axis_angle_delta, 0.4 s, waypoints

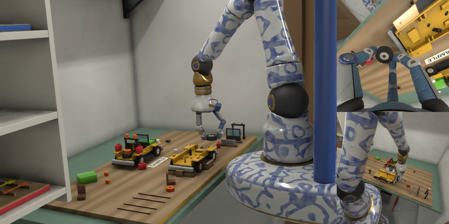R 379 -137 86, 0 1 -100, 91 41 0, 24, tips 0 -47 147, 5 3 147, -6 3 146. Base. Camera -203 1212 471, 46 -86 -20, -89 -46 -6

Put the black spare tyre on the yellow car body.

position: -0.3 6.7 1.6; rotation: 0.02 0.01 1.00 17.9; gripper: 0.9; thumb: 0.0 0.8 -0.1; index: -0.9 -0.5 -0.5; middle: 0.9 -0.5 -0.5
base: 0.0 0.0 0.0
